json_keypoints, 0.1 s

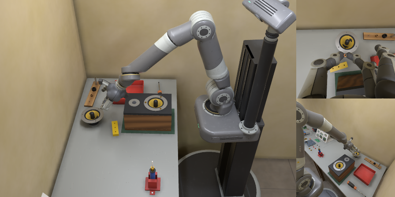R 642 -52 159, 54 -18 -82, -22 -97 6, 4, tips 0 -16 175, 30 95 176, 0 11 178, -30 95 176. Base. Camera 450 1254 1331, -2 -75 -66, -100 5 -2
{"arm": {"points": [576.9, -30.6, 257.5, 644.3, -39.9, 158.0, 639.0, -63.4, 159.5], "thumb": [0.0, -16.4, 175.3], "index": [30.3, 94.9, 176.4], "middle": [0.0, 11.1, 177.8], "ring": [-30.3, 94.9, 176.4]}, "base": [0.0, 0.0, 0.000]}

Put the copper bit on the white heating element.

{"arm": {"points": [549.4, 6.0, 269.0, 616.5, 2.7, 169.0, 614.3, -17.1, 170.2], "thumb": [0.0, -9.9, 172.6], "index": [30.3, 94.8, 176.5], "middle": [0.0, 0.2, 173.6], "ring": [-30.3, 94.8, 176.5]}, "base": [0.1, 0.0, 0.000]}
